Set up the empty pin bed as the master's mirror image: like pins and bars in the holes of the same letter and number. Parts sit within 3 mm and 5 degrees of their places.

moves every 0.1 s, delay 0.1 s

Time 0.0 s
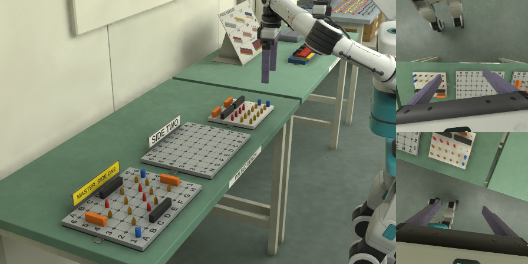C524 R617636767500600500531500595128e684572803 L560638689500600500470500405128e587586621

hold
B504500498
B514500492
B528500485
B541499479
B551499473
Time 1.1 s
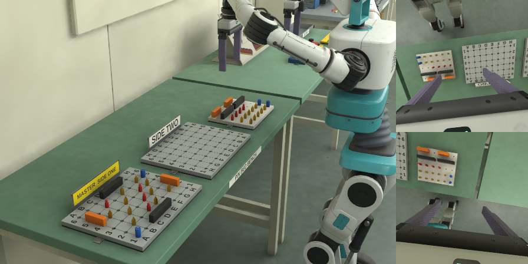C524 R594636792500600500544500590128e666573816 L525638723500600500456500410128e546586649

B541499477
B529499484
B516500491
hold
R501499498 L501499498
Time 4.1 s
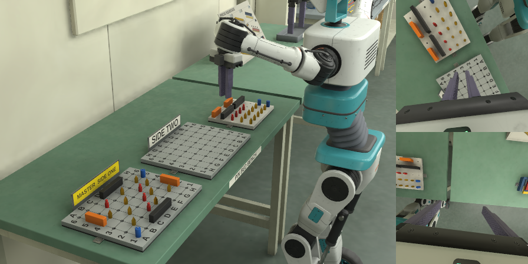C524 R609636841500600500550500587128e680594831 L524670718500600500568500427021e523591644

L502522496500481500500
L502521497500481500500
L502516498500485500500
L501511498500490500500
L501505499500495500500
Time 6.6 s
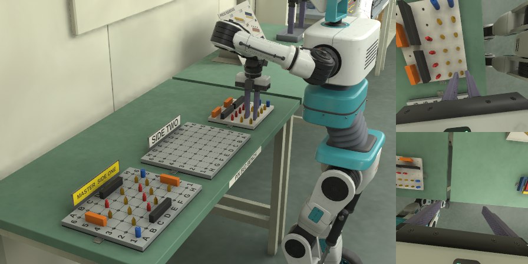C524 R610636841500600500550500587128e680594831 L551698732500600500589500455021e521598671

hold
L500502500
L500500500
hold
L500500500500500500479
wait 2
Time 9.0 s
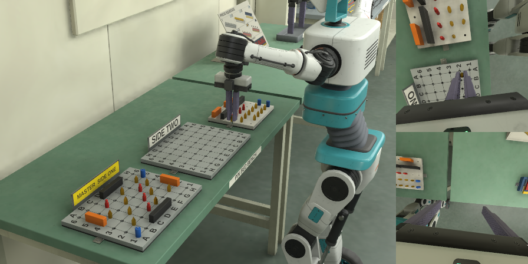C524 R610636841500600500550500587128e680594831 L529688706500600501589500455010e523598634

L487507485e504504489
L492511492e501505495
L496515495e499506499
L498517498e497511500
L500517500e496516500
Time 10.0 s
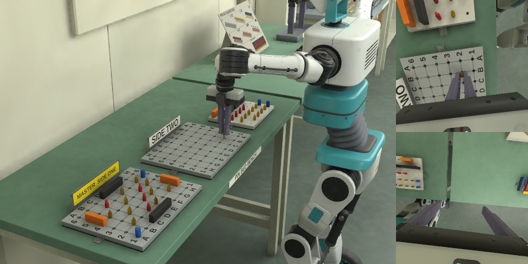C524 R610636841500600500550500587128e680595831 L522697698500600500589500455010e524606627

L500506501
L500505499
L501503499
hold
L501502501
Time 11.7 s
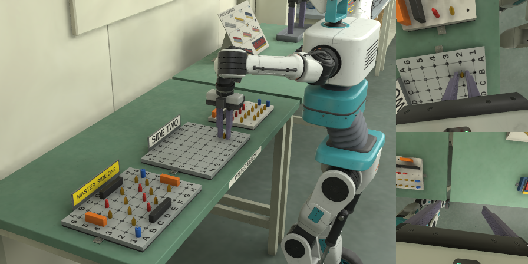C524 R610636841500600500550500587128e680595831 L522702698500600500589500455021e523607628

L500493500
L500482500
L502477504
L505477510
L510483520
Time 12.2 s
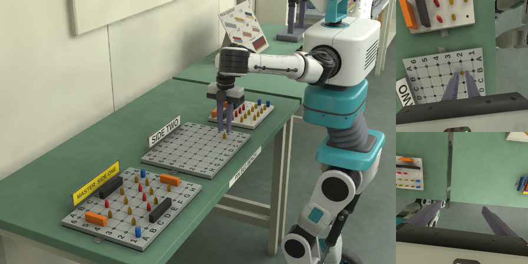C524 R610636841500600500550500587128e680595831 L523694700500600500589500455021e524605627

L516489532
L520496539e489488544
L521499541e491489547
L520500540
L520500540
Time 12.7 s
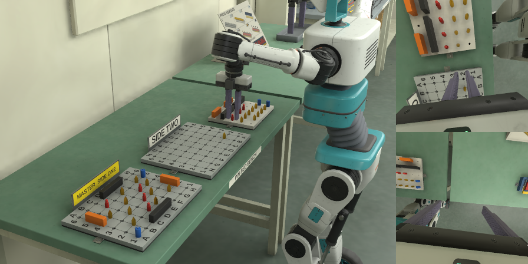C524 R610636841500600500550500587128e680594831 L532690718500600500589500455021e520599646

L520501538
L517503534
L513505525
L507508514
L503513506
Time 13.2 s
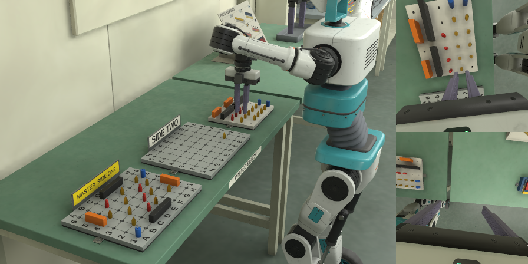C524 R610636841500600500550500587128e680594831 L542692736500600500589500455021e519600668

L501519502e499508506
L500520500e500507507
L500517500
L500511500
hold
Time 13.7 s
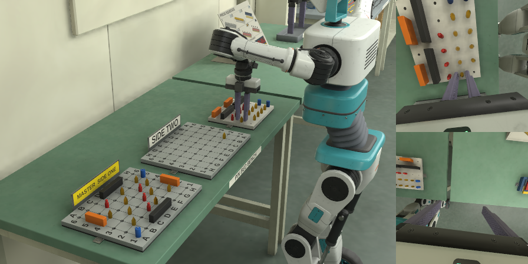C524 R610636841500600500550500587128e680594831 L542701736500600500589500455021e519603671

hold
hold
L500500500500500500479
hold
hold
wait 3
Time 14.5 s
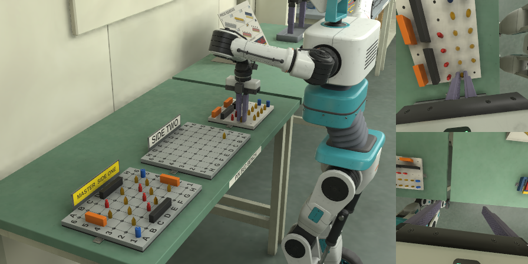C524 R610636841500600500550500587128e680594831 L542701736500600500589500455011e519604671

L500494500
L500484500
L497476498
L494472495
L485476488
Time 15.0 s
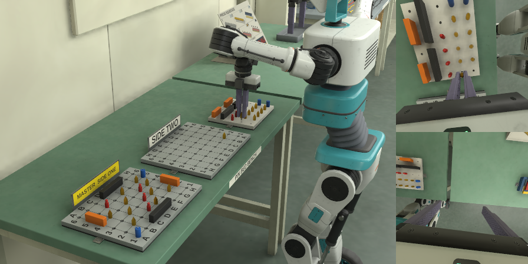C524 R610636841500600500550500587128e680594831 L541695736500600500589500455010e519601669

L473484479
L465492473
L462498471
L462500471e502503468
L462500471e503503470
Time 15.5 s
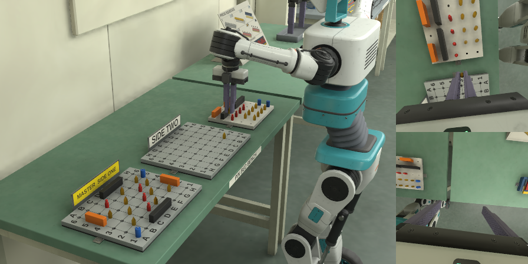C524 R610636841500600500550500587128e680594831 L527688725500600501589500455010e519600652

L464500472e503505474
L467501474e503506479
L473503479e503504484
L480505485
L487508490
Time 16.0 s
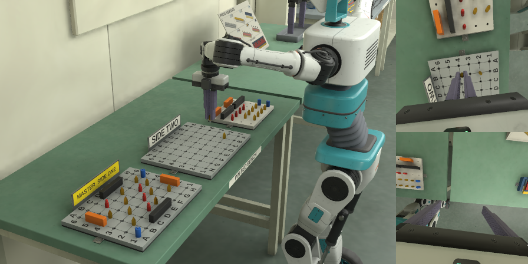C524 R610636841500600500550500587128e680594831 L509688710501600500589500455010e521602638

L493513494
L497517498
L499518500
L500514500
hold
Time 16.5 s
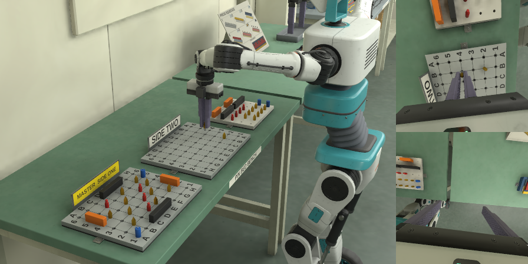C524 R610636841500600500550500587128e680594831 L505696708500600500589500455010e520606637

L500501500
hold
hold
L500503500
L500506500
L501505500
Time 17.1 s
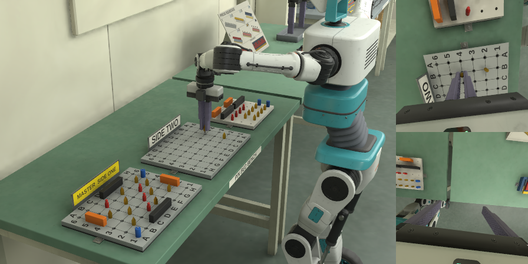C524 R610636841500600500550500587128e680594831 L505698707500600500589500455010e520607638

L501503499
L501502500
L501502501
L500504501
L499506500
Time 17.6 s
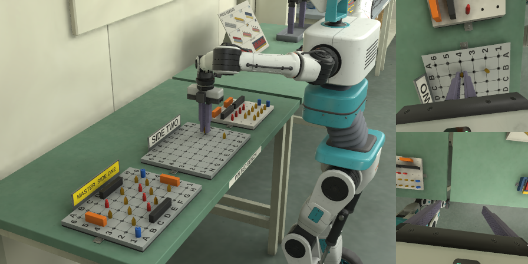C524 R610636841500600500550500587128e680594831 L505700707500600500589500455010e520608638

L499505500
hold
hold
L500500500500500500511
hold
hold
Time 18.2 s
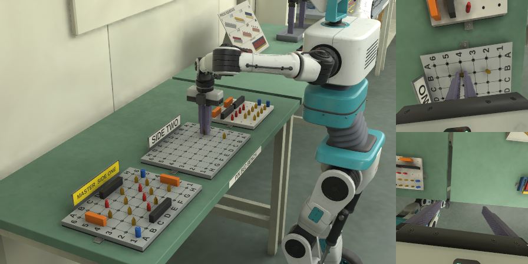C524 R610636841500600500550500587128e680594831 L505701707500600500589500455010e520608638

hold
L500498500
L500489500
L501479501
L507476505
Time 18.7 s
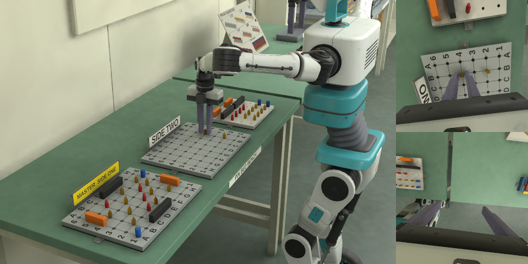C524 R609636841500600500550500587128e680594831 L505700707500600500589500455021e520608638

L516479510
L528486519e499487515
L539493525
L544497528
L544499529
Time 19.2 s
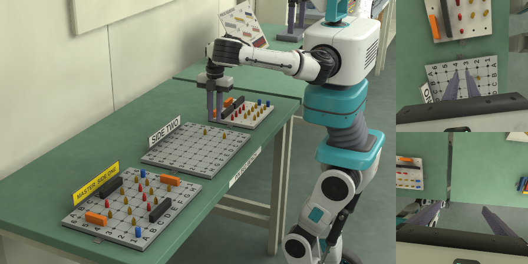C524 R610636841500600500550500587128e680594831 L516690715500600500589500455021e520602643

L543501529
L543501529e500493537
L544500529e503492541
L543500528
L539502525
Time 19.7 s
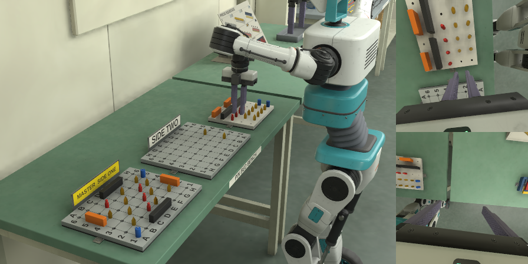C524 R610636841500600500550500587128e680594831 L540690731500600500589500455021e519598663

L533504521
L521507515
L511510508
L504516503
L500521500
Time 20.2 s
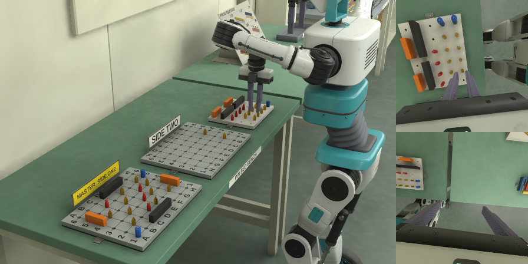C524 R610636841500600500550500587128e680594831 L555693741500600500589500455021e522599679

L500519499
L500513500
L500507500
hold
L500500500
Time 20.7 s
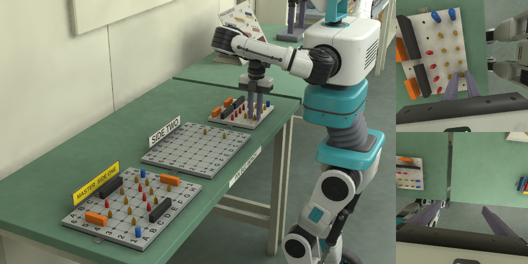C524 R610636841500600500550500587128e680594831 L555701741500600500589500455021e521604681

hold
L500500500500500500479
hold
L500500500
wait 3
L500498500
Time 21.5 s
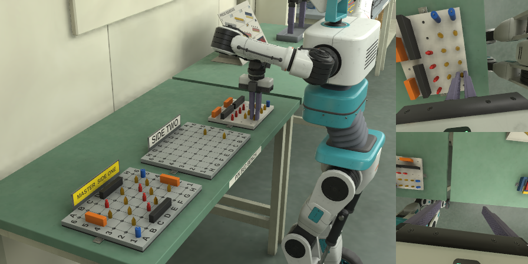C524 R610636841500600500550500587128e680594831 L555701741500600500589500455010e521604681

L500489500
L499480500
L496474496e502483490
L490473490
L478479478
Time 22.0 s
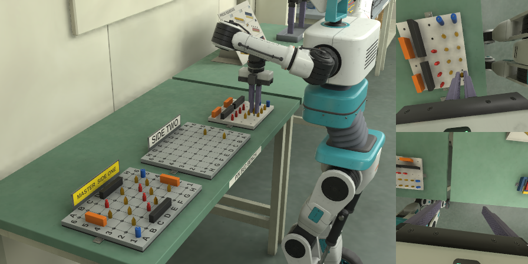C524 R610636841500600500550500587128e680594831 L554692739500600500589500455010e522599678

L467489467
L462496461
L462499460
L462500462e503502454
L462500462e506503455
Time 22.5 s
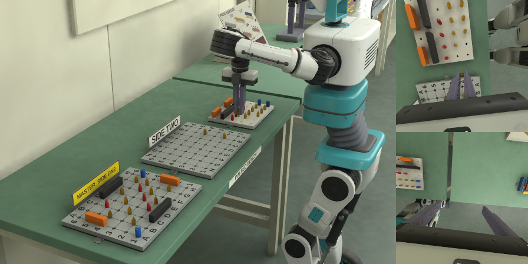C524 R610636841500600500550500587128e680594831 L536688721501600501589500455010e519599653

L462500462
L462500462
L465500464
L469501469
L476504476
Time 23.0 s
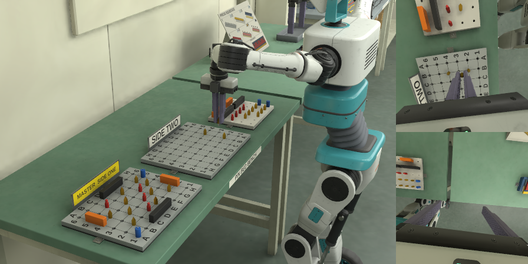C524 R610636841500600500550500587128e680594831 L516688701501600501589500455010e524603629

L483507483
L490511489e502502495
L495515495
L498517499
L499517500
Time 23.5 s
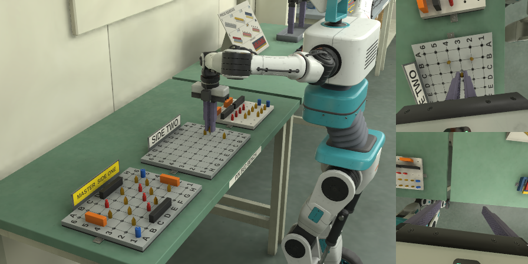C524 R610636841500600500550500587128e680594831 L509694694500600500589500455010e526606623

L500510500
L500503500
hold
hold
L500503500
L500506500
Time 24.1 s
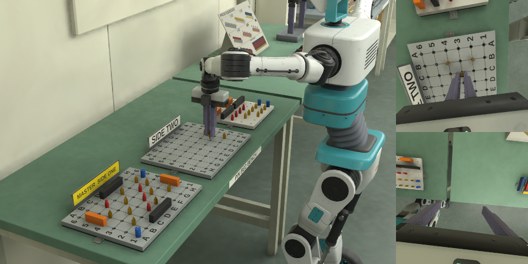C524 R610636841500600500550500587128e680594831 L509697694500600500589500455010e525608624

L500506500
L501503499
L501502500
L501502501
L500504501
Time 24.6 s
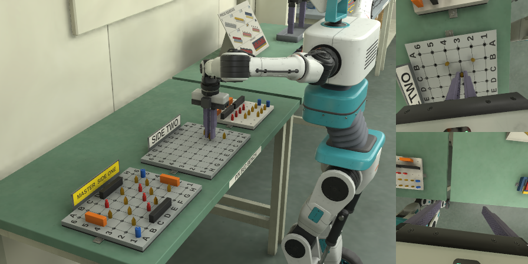C524 R610636841500600500550500587128e680594831 L509699694500600500589500455010e525608624

L499506500
L499505500
hold
hold
L500500500500500501511
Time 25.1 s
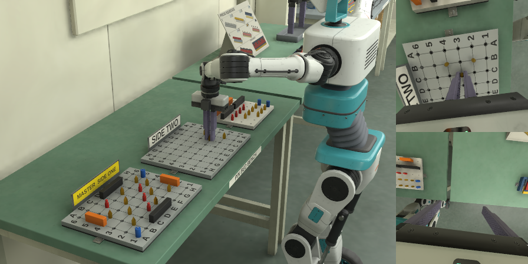C524 R610636841500600500550500587128e680594831 L509701694500600500589500455010e524609625

hold
L500500500500500500500
hold
L500498500
L500489500
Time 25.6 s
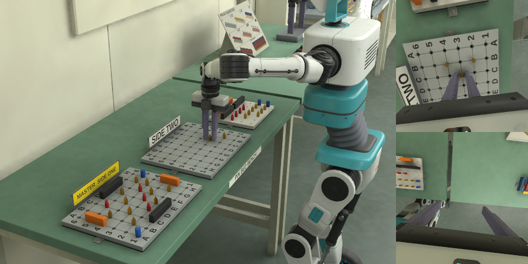C524 R610636841500600500550500587128e680594831 L509701694500600500589500455021e525609625

L501479502
L505476508
L512479516
L521486528e492487525
L529493539e489485536
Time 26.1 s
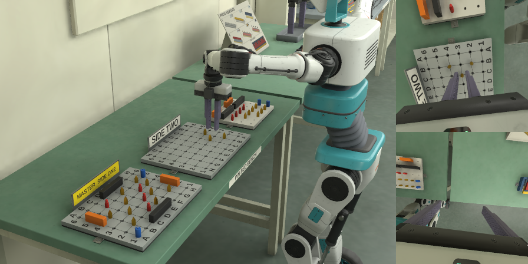C524 R610636841500600500550500587128e680594831 L513691699500600500589500455021e525606626

L532497544
L532499545
L532500544
L532501544
L532500544e500495550
